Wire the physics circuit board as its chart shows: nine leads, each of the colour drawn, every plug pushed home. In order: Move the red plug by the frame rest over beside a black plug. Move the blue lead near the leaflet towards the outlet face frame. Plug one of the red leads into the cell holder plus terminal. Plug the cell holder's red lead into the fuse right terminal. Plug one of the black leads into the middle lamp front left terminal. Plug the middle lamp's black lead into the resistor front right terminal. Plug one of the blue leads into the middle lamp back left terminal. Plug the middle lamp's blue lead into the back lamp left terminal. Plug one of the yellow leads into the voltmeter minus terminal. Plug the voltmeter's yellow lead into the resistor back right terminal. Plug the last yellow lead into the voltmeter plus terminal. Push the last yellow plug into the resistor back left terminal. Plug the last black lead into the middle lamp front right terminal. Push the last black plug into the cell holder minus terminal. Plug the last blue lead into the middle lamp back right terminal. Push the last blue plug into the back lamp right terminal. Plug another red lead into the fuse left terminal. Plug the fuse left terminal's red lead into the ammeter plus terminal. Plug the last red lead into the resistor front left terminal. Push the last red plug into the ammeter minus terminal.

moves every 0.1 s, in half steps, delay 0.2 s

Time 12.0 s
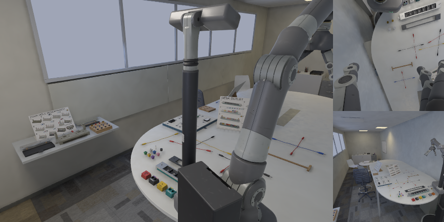C520 R642541458500600500453500588152t500407676i530625657m500590678r470625657e579527403

B522502564
B519501557
B516501546
B512501536
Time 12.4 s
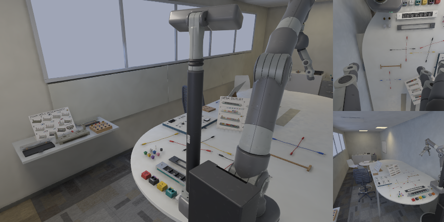C520 R635542480500600500438500578152t500407676i530625657m500590678r470625657e584527415

R502500498 B508501524
hold
R500498496
hold
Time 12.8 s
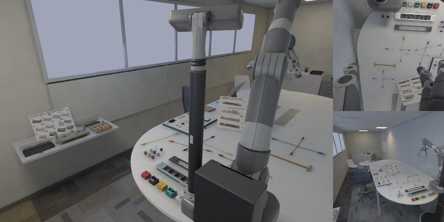C520 R629542492500600500429500570152t500407676i530625657m500590678r470625657e585527422

hold
hold
R506510505t500504500m500496500 B500500500
R511520507t500512500m500488500
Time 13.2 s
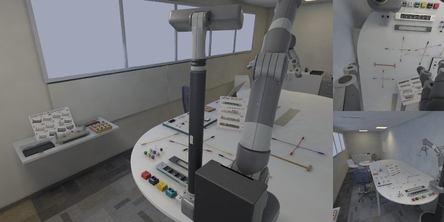C520 R629541492500600500429500571152t500407676i530625657m500590678r470625657e585527422

R519532512
R525544516500504498500t500510499m500489499
R534560525502516498500t500508499m500490499
R542572530504526496500t500507500m500489500
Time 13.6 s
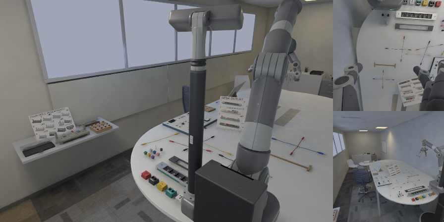C520 R632547494500600500429500571137t500418676i530625657m500579679r470625657e585527422

R544576530507532495500t500507500m500488500
R542574530509536493500t500507500m500487500
R538570527509540493500t500507500m500488500
R536568525509542495500t500508500m500488500
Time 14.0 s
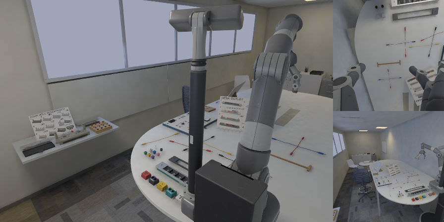C520 R640561499502600501443500582119t500425676i530625657m500568678r470625657e586527422

R536564525510542495500t500508499m500488500
R536562523510542495500t500509500m500488497
R532560521510544495500t500509500m500488492
R532558523512544495500t500510500m500488486
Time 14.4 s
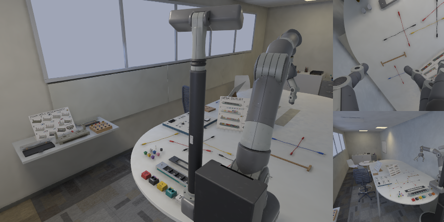C520 R649578506507600506475496597093t500434676i530625657m500551678r470625657e587528423

R532556523512544495500t500510500m500488485
R532556521512544495500t500510500m500489490
R530556521514546497500t500509498m500489495
R528554521516546497500t500511491m500490498
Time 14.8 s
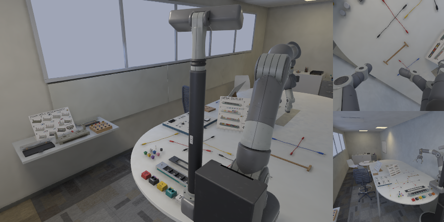C520 R656592512513599510510489599067t500444676i530625657m500535663r470625657e589528425

R530554519516546497500t500512487m500494499
R530554519516544497500t500512484m500495500
R528554521516544499500t500512488m500495500
R528554521516546499500t500509493
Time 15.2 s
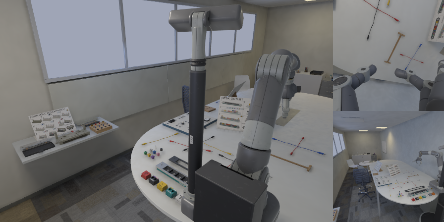C520 R662602516518597514540480589045t500456670i530625657m500525660r470625657e590529427

R530554519516546499500t500507498
R528552519518544500500t500505500
R528552521520544500500t500505501
R528554521520544502500t500506501
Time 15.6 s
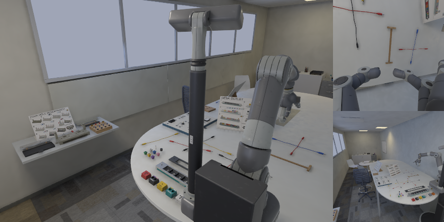C520 R670616521524595519571470564028t500469657i530625657m500521660r470625657e593531431

R530554521520544502500t500505500
R530554521520542502500t500501500m500499500
R530554521522542504500t500502499i500497502m500495498r500497502
R530556521522542504500t500502500i500499500m500501500r500499500
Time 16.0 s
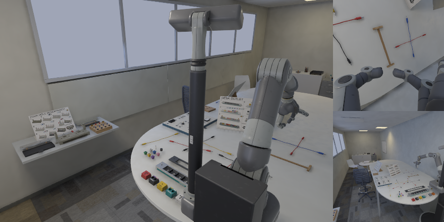C520 R676628526530593523588464531022t500475658i530625657m500520660r470625657e596533436

R530558521522542504500t500503499i500499501m500497499r500499501
R532558521522540504500t500502500i500502499m500503501r500502499
R532558523522540504500
R532560523524540504500
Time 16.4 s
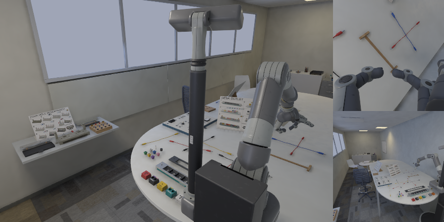C520 R683641531534590527594466495019t500477658i530624657m500518659r470624657e599537443

R534562523524538504500
R536564525522536504500
R538568525522534506500
R538570527524534506500
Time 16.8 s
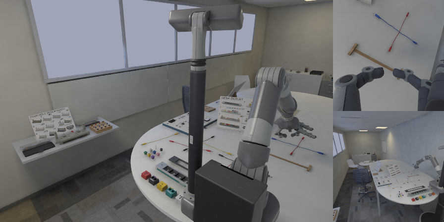C520 R691655536539587531589474462020t500477658i530625657m500521660r470625657e603544453

R540574528522532504500
R540578528520528504500
R534578525516522503500
R526570520512514503500
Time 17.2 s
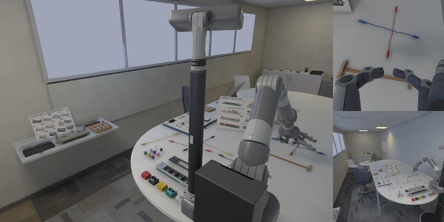C520 R699671543543583534577486437020t500477658i530625657m500521660r470625657e609554463

R513550511506508501500
R504530502
R500514500
hold
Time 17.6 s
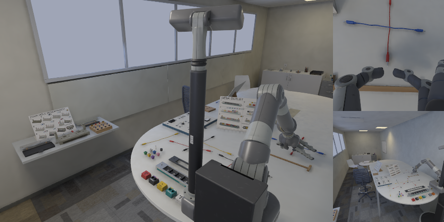C520 R704684546545582535570492429020t500477658i530625657m500521660r470625657e615565471

hold
hold
R498500500
hold
hold
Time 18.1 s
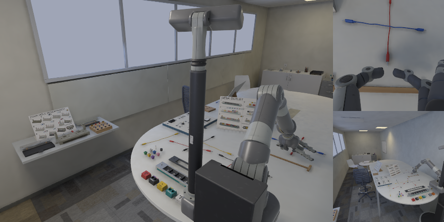C520 R704685546545582535570492429020t500477658i530625657m500521660r470625657e615567471

R509506509502498500500
R520514518
R530520523
R532524527500498500500
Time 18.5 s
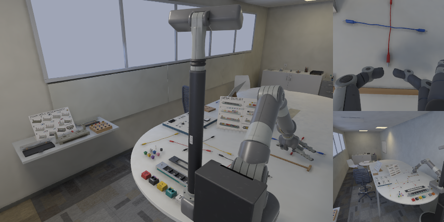C520 R705686547545582536571492430020t500477658i530625657m500521660r470625657e616567471

R530528527
R526532522502498498500
R517532514
R506528505
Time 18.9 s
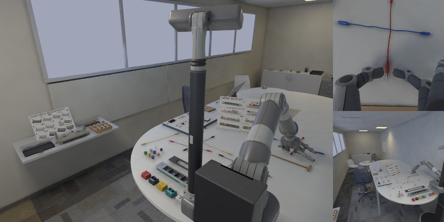C520 R712692553544582537571492430020t500477658i530625657m500521660r470625657e621577474

R500520500
R500512500r500499501
Rr500499501
hold
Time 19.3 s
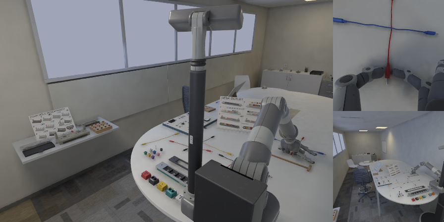C520 R714697555545581537572492431020t500478657i530625657m500521660r470625656e624582476

Rt500499501
Rr500499501
Rt500499502
R500504498
R500498498t500503501m500496500
Rt500504500m500495500
Rt500505500
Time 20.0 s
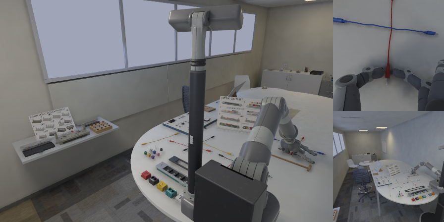C520 R714697555545581537572492431020t500477658i530625657m500521660r470626656e623582476

Rt500504500m500495500
Rt500503500m500495500
Rt500503500m500495500
Rt500504500m500495500
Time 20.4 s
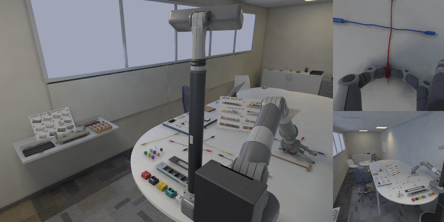C520 R714697555545581537572492431010t500482658i530625657m500515660r470625656e623582476

Rt500504500m500495500
Rt500502499m500496498
Rt500502497i500498502m500494496r500497503
R500500500t500505497i500496503m500491495r500496504
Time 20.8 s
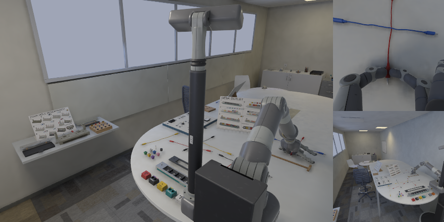C520 R714697554545581537572492431004t500484659i530625657m500512661r470625657e623582476

R500498500i500495504r500495505
R500494500t500506497i500496503m500491495r500494505
R500486500i500494505m500490495
R500480500t500507496i500493505m500489494r500496504
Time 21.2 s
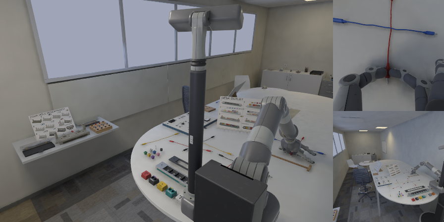C520 R714696554545581537572492431004t500484658i530620661m500511661r470623659e623581476

R500484500i500493505m500488493r500495504
Rt500508496i500494504r500494505
Ri500492505m500487493r500494505
Ri500492505r500496503
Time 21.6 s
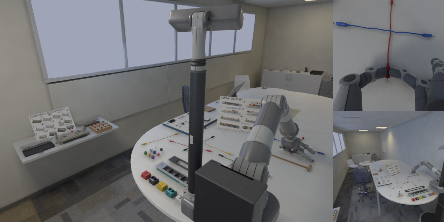C520 R714693554545581537572492431004t500484658i530613666m500511661r470618663e623579475

Ri500492505r500496502
Ri500492505r500497502
Ri500492504m500487492r500498502
Rr500494503
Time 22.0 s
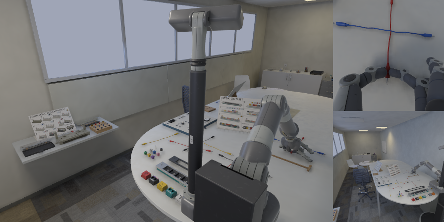C520 R714693554545581537572492431004t500484659i530604672m500511661r470609669e623579475

R498498500i500496502r500496502
R492494497i500497501r500499500
R482492494t500509495m500486491
R471486491t500510494m500484490
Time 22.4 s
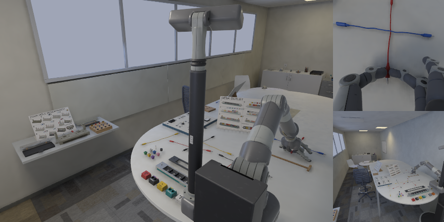C520 R713693554545581537572492431004t500484659i530597675m500511661r470603674e623579475

R463480487i500498501m500485490r500506496
R460482478t500508495m500487492
R460488474
R462494473
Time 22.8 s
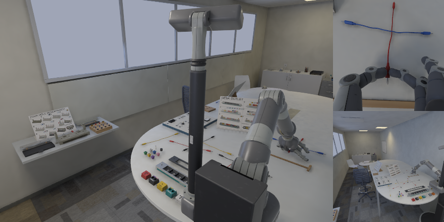C520 R707690552545581538572492431004t500484659i530595676m500511661r470602674e619573474

R462496471
R463498469
R463500467
R465500469
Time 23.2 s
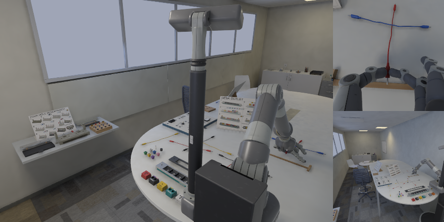C520 R698688545545581538572492431004t500484659i530594677m500511661r470602674e614565471

R465500469
R465502467
R465502467
R465502467
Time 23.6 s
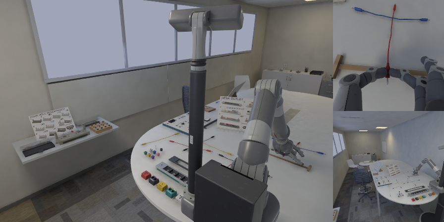C520 R690688538545581538572492431004t500484659i530594677m500511661r470602674e610559468

R465502467
R465506467
R467506467
R473506469
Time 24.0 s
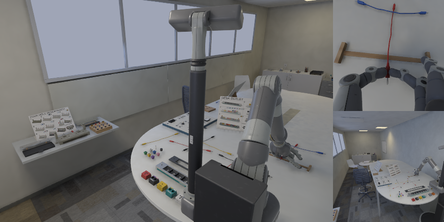C520 R682689530545581538572492431004t500484659i530594677m500511661r470602674e607554465

R476504474
R484504480
R491502489e490498501
Re491500505
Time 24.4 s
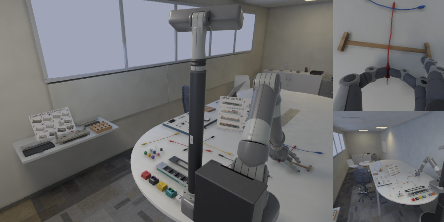C520 R676690524545581538572492431004t500484659i530594677m500511661r470602674e605551462

hold
hold
R500500498
hold
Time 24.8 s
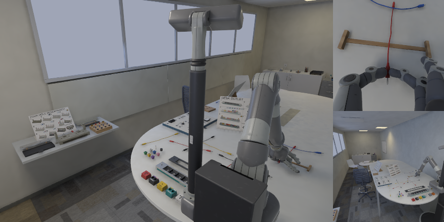C520 R675690523545581538572492431004t500484659i530594677m500511661r470602674e604551462

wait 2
R493500493
R485500485
R478502476498500500500
R472502471
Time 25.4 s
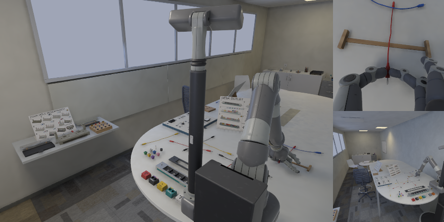C520 R675690523545581537572492431004t500484659i530594677m500511661r470602674e603550462

R471502467500502500500
R471504465498502498500
R471504465498502498500
R469504469
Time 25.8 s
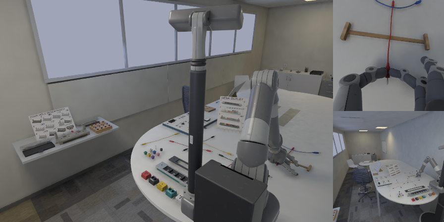C520 R669691516545581537571492430004t500484659i530594677m500511661r470602674e601548460

R472506471
R478506476498502500500
R485504483
R491502491
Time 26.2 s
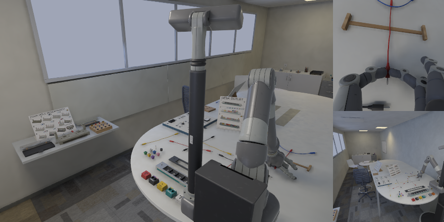C520 R663691510546581536571491430004t500484659i530594677m500511661r470602674e597546459

R496500496
hold
hold
hold
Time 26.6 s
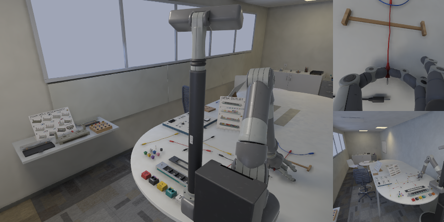C520 R660692507547581535570490429004t500484659i530594677m500511661r470602674e596545459

hold
hold
hold
hold
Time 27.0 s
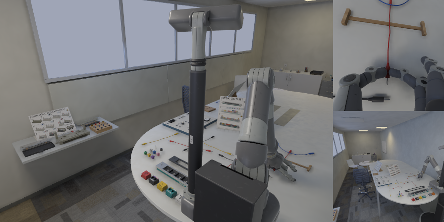C520 R660692507547581535570490429004t500484659i530594677m500511661r470602674e596545459

hold
hold
hold
R498504500498500498500
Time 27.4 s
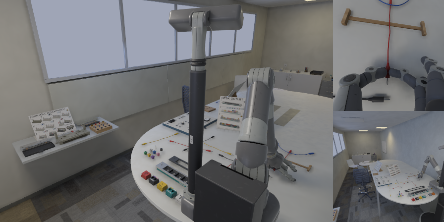C520 R660692507547581535570490429004t500484659i530594677m500511661r470602674e596545459

R498508498494500495500
R498510498493500491500
R496510500491500489500
R498506500493500493500i500501499m500485490
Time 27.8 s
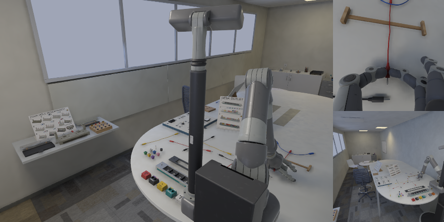C520 R660693507548581533570488430004t500484659i530594677m500511661r470602674e594546461

R498504500496500496500t500506497i500501500m500490494r500505497
Rt500502499i500501500m500496498r500502499
Rt500499500i500499500m500501500r500501500
R500500500t500498500i500499500m500502500
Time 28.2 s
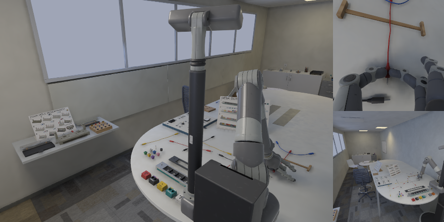C520 R659695506552580530569481431004t500484659i530594676m500511661r470603674e588549467

Rt500496500i500499500m500504500r500499501
Rt500492500i500509496m500509500r500506496
Rt500494499i500520489r500513491
Rt500496499i500520489m500506499r500516488
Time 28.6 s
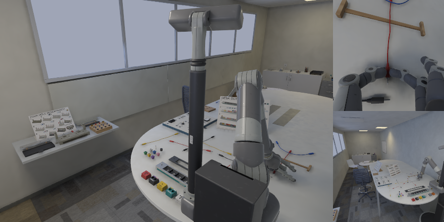C520 R659695506552580529569480431007t500482659i530593677m500513661r470603673e587549467

Rt500499499i500519488
Ri500513490r500508494
Ri500510492r500505496
Rr500505496
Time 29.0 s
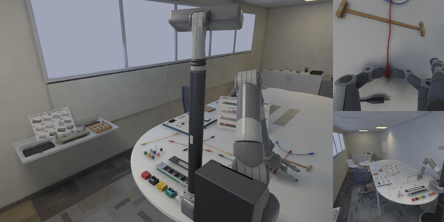C520 R659695506552580529569480431020t500477658i530614666m500520660r470614666e587549467

Ri500504497r500505496
Rr500505496
Rr500505495
R500498500
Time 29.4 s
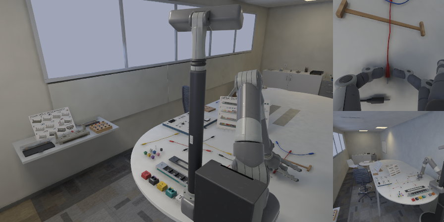C520 R659695506552580529569480431020t500477657i530624658m500521660r470619662e587549467

R500488500
R500476500
R500462498
R502456500
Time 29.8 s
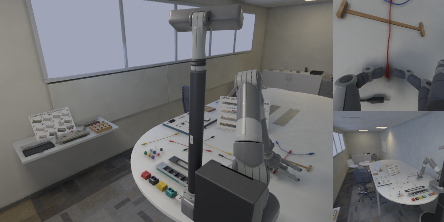C520 R659694506552580530569480431020t500477658i530625657m500521660r470624657e587549466

R510462519
R523470538500498500500
R539466562500492502500
R551460577502486502500
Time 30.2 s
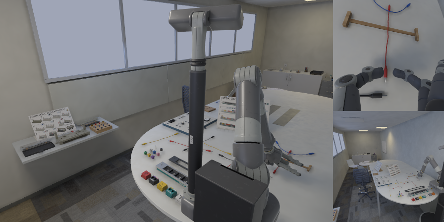C520 R660685508552580530569480430020t500477658i530624657m500521660r470624657e583544461

R553462579504482502500
R551470577506480503500
R548478573506478503500
R546484568508478503500
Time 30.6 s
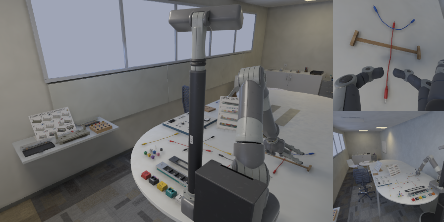C520 R670677524548580535576482437020t500477658i530624657m500521660r470624657e589544460

R544488566508478503500
R544494566510476501500
R544496570512476501500
R550498575512474501500
